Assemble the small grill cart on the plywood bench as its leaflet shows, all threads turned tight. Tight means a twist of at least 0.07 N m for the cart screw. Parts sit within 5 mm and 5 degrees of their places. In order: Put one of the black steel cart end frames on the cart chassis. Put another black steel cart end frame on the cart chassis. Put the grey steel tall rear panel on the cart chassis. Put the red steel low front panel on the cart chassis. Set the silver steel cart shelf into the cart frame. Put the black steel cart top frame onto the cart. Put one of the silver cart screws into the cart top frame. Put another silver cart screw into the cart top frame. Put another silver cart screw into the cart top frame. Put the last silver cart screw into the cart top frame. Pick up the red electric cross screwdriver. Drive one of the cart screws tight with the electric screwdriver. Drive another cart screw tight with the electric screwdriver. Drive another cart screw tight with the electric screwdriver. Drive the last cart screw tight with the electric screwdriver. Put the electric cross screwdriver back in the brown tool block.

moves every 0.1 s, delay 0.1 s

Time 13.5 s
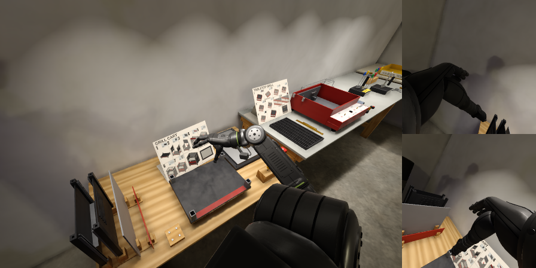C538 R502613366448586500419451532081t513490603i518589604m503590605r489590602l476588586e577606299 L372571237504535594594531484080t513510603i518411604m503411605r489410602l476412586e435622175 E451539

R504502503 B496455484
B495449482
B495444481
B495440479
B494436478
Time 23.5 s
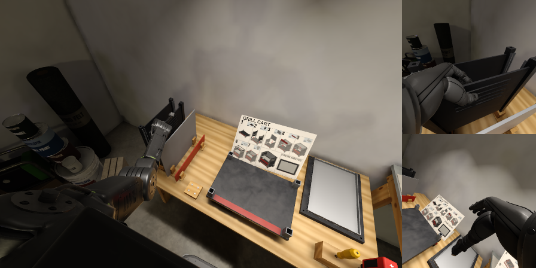C548 R629611270484585549506451587081t513490603i518589604m503590605r489590602l476588586e587603177 L448662412530577556588500452012t513475605i518451606m503450605r490449602l477447592e452610304 E524549

Lt500494500i500506500m500505500r500505500l500506500
Lt500499500m500505500r500505500l500506500
Lt500497499m500501500r500506500l500506500
Lt501485495i499507497m500502498r500507500l501506500
Lt503469485i498515492m500506496
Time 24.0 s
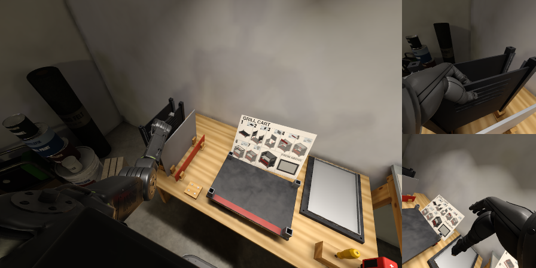C548 R629611270484585549506451587081t513490603i518589604m503590605r489590602l476588586e587603177 L448662412531577556588500452003t513472605i518457606m503455605r489457603l476456592e452610304 E524549

Lt507457472i498522486m501510494r501507497
Lt507457468i498523485m501510494r502509495l501503499
Lt507457469i497524486
Lm500509495l501503499
hold
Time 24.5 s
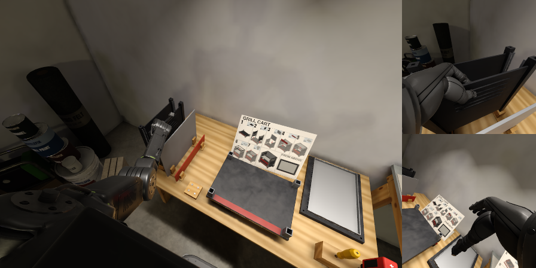C548 R629611270484585549506451587081t513490603i518589604m503590605r489590602l476588586e587603177 L448662412531578555587500451000t513469604i517459605m503458603r489459603l476459592e452610304 E524549

L499496498i498524485l502503499
L499488498
L499479499
L499469499
L499459499e495503495
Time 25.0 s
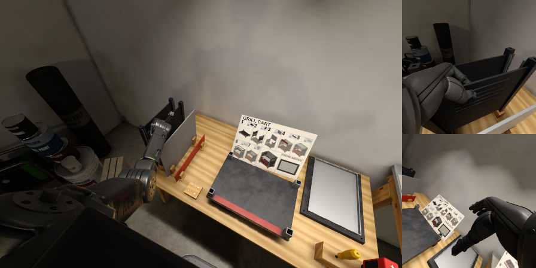C548 R629610269484586549506451587081t513490603i518589604m503590605r489590602l476588586e587603176 L448658411531577555588500452000t512469604i517459605m502458603r489459603l476459592e452611300 E524549

L500451497
L499439496
L499430497
L499426497
L500425497502500499500t508458470i498526484l501501499
